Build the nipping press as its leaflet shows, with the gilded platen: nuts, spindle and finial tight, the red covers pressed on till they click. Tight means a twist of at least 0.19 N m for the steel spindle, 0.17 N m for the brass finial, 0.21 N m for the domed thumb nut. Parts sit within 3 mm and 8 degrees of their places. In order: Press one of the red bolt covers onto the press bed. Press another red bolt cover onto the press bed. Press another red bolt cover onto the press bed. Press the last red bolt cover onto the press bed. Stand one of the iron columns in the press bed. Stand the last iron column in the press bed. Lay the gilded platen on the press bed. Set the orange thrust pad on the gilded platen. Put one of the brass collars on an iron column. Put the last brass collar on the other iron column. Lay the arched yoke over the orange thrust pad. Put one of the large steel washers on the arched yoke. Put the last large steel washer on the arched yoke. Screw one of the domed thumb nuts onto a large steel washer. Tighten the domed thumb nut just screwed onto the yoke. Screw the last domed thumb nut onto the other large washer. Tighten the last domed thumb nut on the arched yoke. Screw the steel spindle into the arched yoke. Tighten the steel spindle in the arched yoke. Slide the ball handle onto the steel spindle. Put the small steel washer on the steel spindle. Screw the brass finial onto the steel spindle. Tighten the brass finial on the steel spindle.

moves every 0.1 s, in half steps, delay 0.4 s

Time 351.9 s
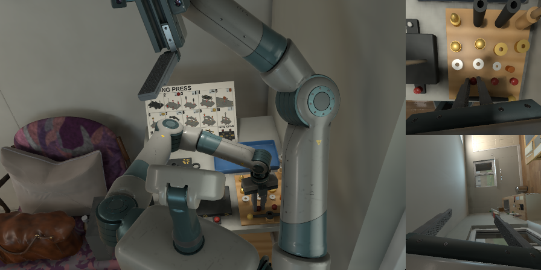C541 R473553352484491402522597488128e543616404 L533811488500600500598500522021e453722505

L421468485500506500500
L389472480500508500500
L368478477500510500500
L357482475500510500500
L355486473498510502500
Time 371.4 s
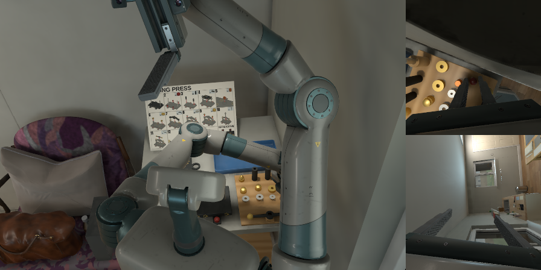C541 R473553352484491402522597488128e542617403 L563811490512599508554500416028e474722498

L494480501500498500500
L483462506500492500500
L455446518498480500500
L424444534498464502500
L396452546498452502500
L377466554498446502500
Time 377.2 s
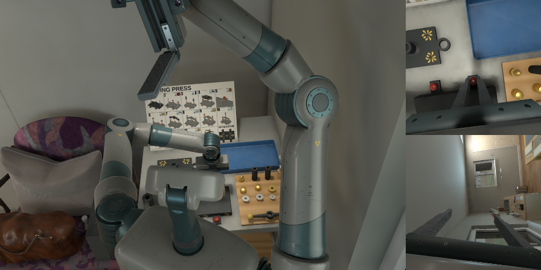C541 R473553352484491402522597488128e543617403 L489812524499599514600500505031e409719506

L499496496485500499500
L502494498479500499500
L502494498477500499500
L502494498
hold
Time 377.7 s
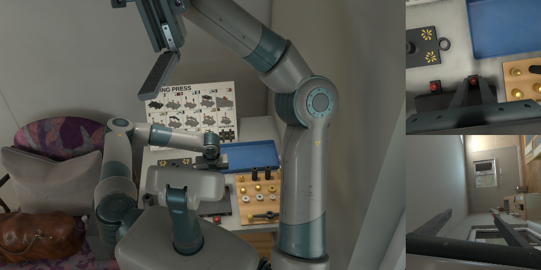C541 R473553352484491402522597488128e543617403 L489812524499599512600500505030e409719506

hold
hold
hold
L502498498500500500470
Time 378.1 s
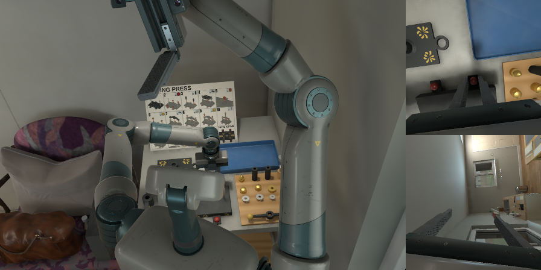C541 R473553353484491402522597488128e543617403 L489812524500600501600500505030e410719506

hold
hold
hold
hold
L499502496
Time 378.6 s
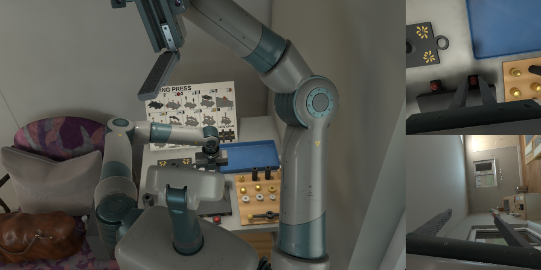C541 R473553352484491402522597488128e543617403 L489811524500600500600500505021e410719506

L499504496
L499508496
L499510496
L499512496
L499514496
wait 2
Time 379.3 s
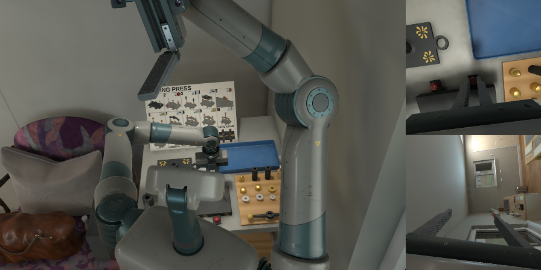C541 R473553352484492402522597488128e543617403 L489811524500600500600500505020e410719506

L499508496
L499504496
L499502496
hold
hold
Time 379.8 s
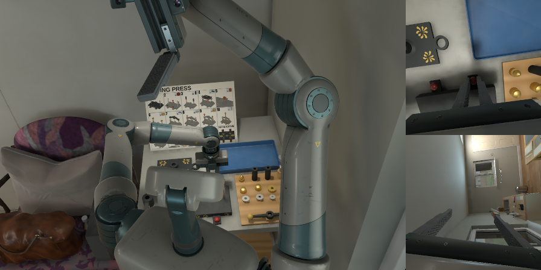C541 R473553352484492402522597488128e543617403 L489811524500600500600500504020e410719506

hold
L499498496
L499496496
hold
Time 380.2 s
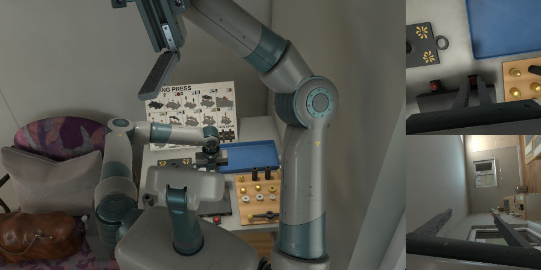C541 R473553353484491402522597488128e543617403 L489811524500600500600500504020e410719506

hold
hold
L499494496
hold
L500492498
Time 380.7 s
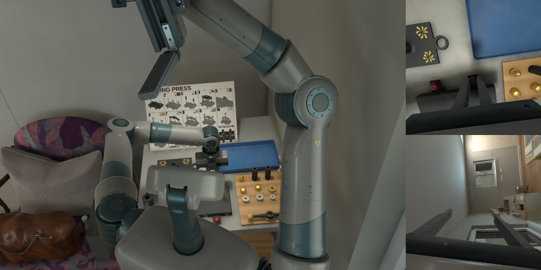C541 R473553353484491402522597488128e543617403 L489811524500600500600500504020e410719506

hold
hold
L499496496
hold
hold
hold
L500498498500500500500
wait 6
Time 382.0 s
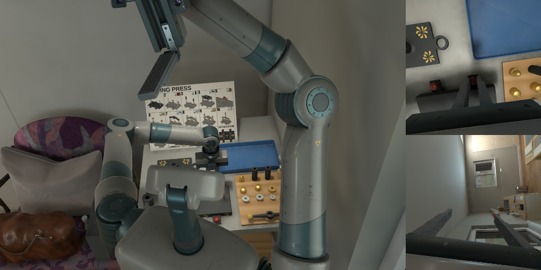C541 R473553352484491402522597488128e543617403 L489811524500600500600500504020e409719506

hold
L500498498500500500512
hold
L502496498
L509478496500498500500
L520460498
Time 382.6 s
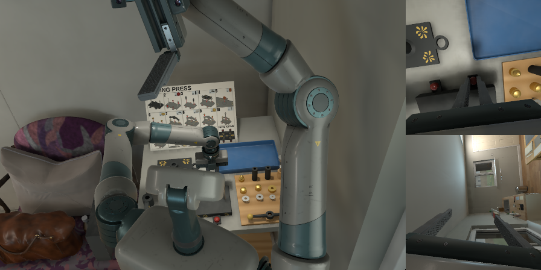C541 R473553352484491402522597488128e543617403 L489811524500600500600500504033e409719506

L549442501500494500500
L579434505500490500500
L607432509500486500500
L623436509500484500500
